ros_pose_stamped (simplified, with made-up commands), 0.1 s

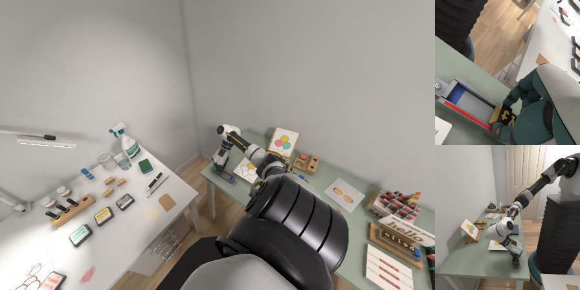R 340 -475 847, 0 0 -100, -2 100 0, 13, tips 15 27 124, 15 65 126, 7 45 62, -10 43 56, -22 42 51. Base. Head -51 44. Camera 45 -70 1531, 45 -56 -70, -78 -63 0
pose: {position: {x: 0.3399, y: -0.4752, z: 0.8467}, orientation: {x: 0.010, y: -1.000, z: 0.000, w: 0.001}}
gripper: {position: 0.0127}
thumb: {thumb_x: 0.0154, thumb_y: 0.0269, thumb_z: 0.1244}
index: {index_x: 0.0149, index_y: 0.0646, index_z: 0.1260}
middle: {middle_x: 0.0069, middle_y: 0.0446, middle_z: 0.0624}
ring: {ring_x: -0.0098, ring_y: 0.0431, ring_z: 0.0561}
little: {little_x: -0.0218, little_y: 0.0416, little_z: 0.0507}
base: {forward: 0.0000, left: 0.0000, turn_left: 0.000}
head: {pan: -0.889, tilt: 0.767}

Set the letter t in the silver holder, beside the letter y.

pose: {position: {x: 0.3422, y: -0.4750, z: 0.8421}, orientation: {x: 0.006, y: -1.000, z: -0.004, w: -0.003}}
gripper: {position: 0.0000}
thumb: {thumb_x: 0.0160, thumb_y: 0.0406, thumb_z: 0.1211}
index: {index_x: 0.0170, index_y: 0.0511, index_z: 0.1214}
middle: {middle_x: 0.0069, middle_y: 0.0447, middle_z: 0.0624}
ring: {ring_x: -0.0099, ring_y: 0.0433, ring_z: 0.0561}
little: {little_x: -0.0214, little_y: 0.0417, little_z: 0.0506}
base: {forward: -0.0002, left: 0.0001, turn_left: 0.000}
head: {pan: -0.888, tilt: 0.767}
